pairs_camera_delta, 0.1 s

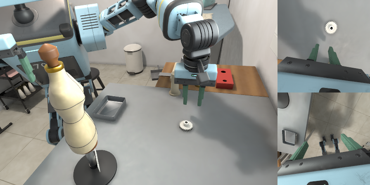R -365 -31 495, 10 82 56, -97 21 -14, 110. L 171 26 560, 10 82 57, -95 -9 30, 32. Base. Camera 410, -10 -82 -56

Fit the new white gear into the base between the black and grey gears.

L: position x=-16 y=+23 z=-29 rotation rx=-0.3 ry=+0.1 rz=-0.1 | base forward=+0 left=+0 turn_left=+0.0
